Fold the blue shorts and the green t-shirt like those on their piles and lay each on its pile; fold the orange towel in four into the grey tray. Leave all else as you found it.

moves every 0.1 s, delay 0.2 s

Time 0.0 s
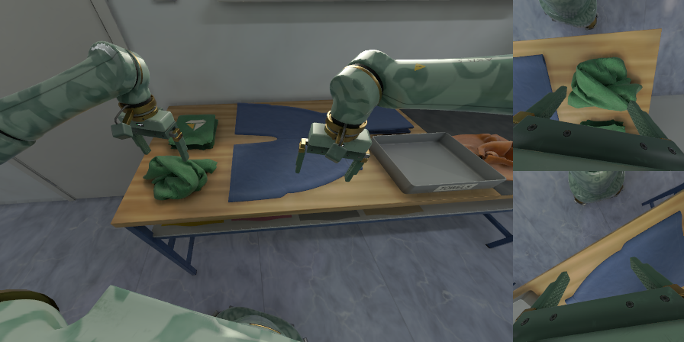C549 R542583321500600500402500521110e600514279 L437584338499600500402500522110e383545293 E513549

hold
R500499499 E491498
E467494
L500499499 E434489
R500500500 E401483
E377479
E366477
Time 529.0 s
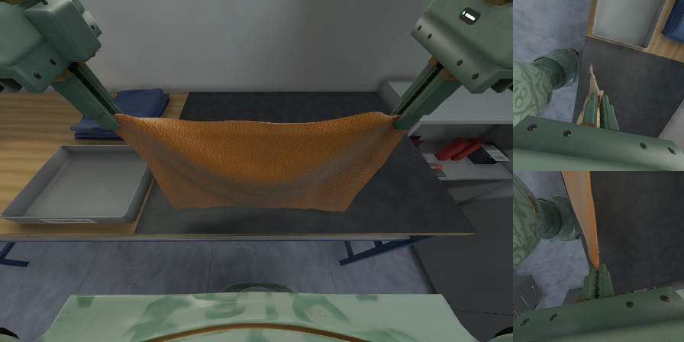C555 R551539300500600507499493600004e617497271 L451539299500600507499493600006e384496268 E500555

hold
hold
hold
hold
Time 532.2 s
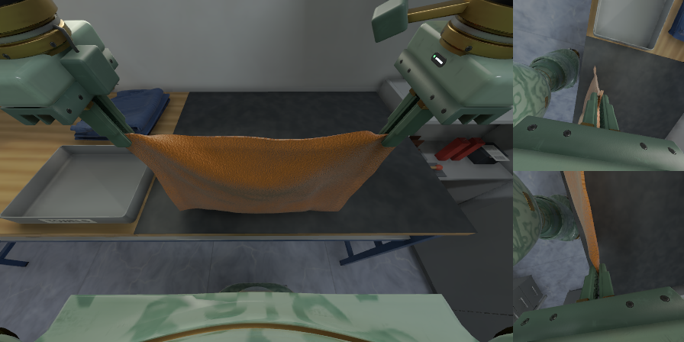C555 R551548300500600505499495600004e619502273 L450548299500600506499494600006e383501270 E500555

R500516520499500500500 L500515520499500500500
R499516518 L500515518
R499516517499500500500e496504508 L500516518500500500500
R500516518 L500517518499500500500
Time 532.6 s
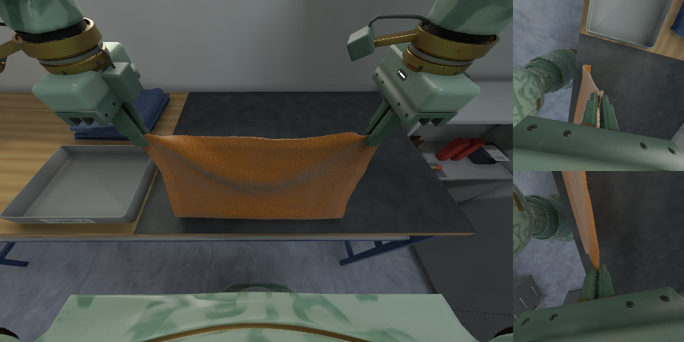C555 R551556308500600503499497600004e618505276 L450555307500600503499497600006e384505275 E500555

R500516519 L500517518
R500517518500500501500 L500516518
R500517517499500501500 L500516518500500500500
R500516517 L500517518
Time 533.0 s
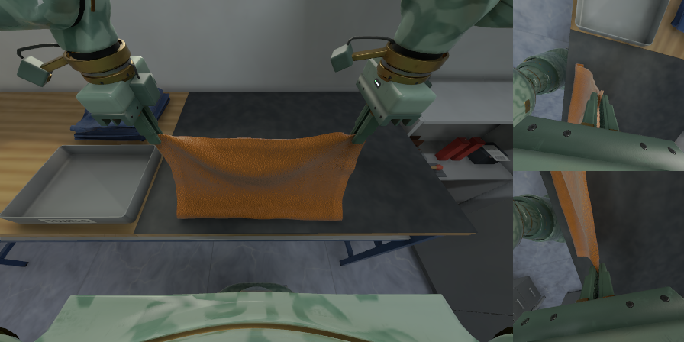C555 R551563316500600502499498600004e616507280 L450563315500600502499498600006e386510279 E500555

R499516518 L500517518
R499516518499500500500 L500517518499500500500
R500517518 L500516518
R500517519 L500516518
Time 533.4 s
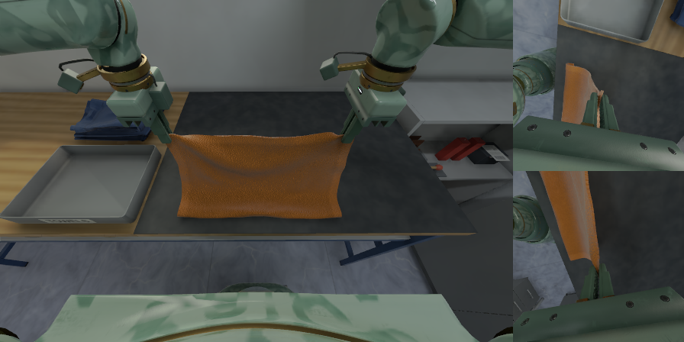C555 R551570324500600501499499600004e613511284 L450570323500600501499499600006e388515284 E500555

R500516518500500500500 L500516518
R500515517 L500516517500500499500
R500515517 L500515517
R499515517 L500514517
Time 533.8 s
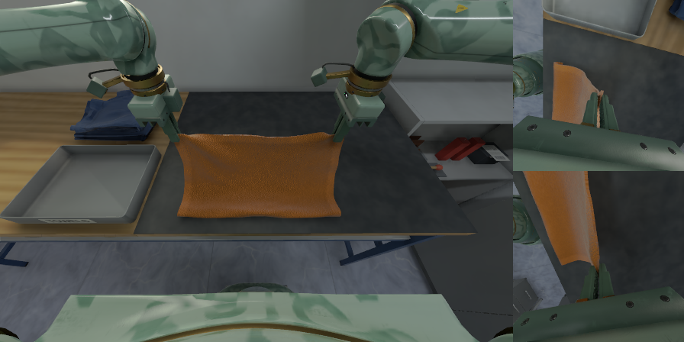C555 R551578332500600500499500600004e610514289 L450578331500600500499500600006e391519288 E500555

R499514517 L500514517
R500513517 L500514517
R500514517 L500514517
R500514517 L500514517
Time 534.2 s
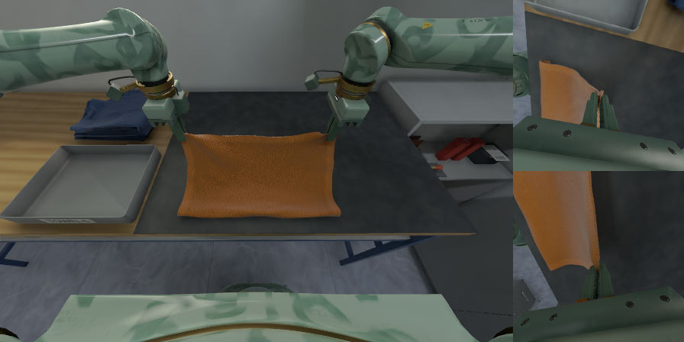C555 R551584339500600500499500600004e606518293 L449584338500600500499500600006e393524291 E500555

R500514517 L500514517
R500514517 L500514517
R500514517 L500514517
R500514517 L500514517
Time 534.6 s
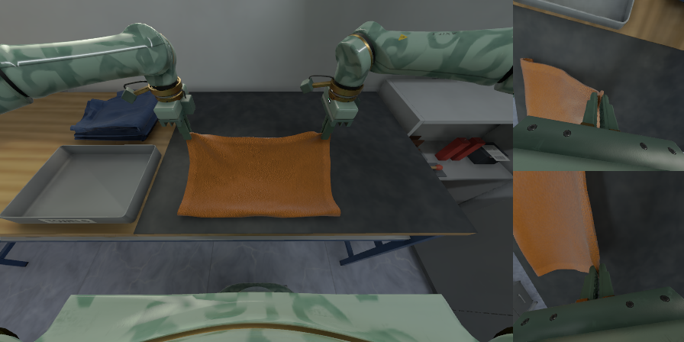C555 R551591347500600500499500600004e602521296 L449591346500600500499500600006e397528295 E500555

R500514517 L500514517
R499514517 L500514516
R499513515 L500513515
R500508509 L500508510
